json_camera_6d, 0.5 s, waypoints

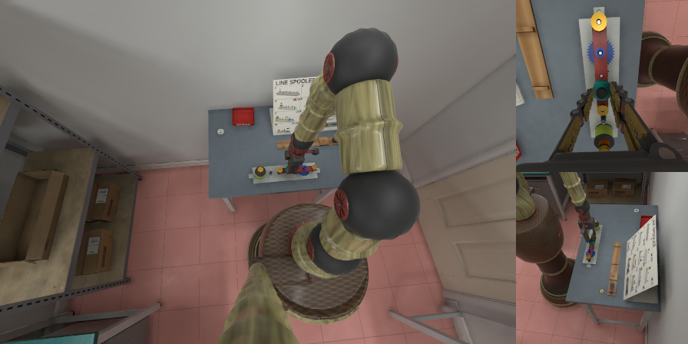R 162 -25 1018, -1 35 94, 9 93 -35, 34. Camera 1029, 0 -36 -93
{"arm": {"position": [0.162, -0.025, 1.018], "rotation": [0.996, -0.084, 0.038, 0.092, 0.932, -0.350], "gripper": 0.034}}

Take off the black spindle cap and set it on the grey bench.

{"arm": {"position": [0.162, -0.025, 1.018], "rotation": [0.996, -0.084, 0.038, 0.092, 0.932, -0.350], "gripper": 0.013}}
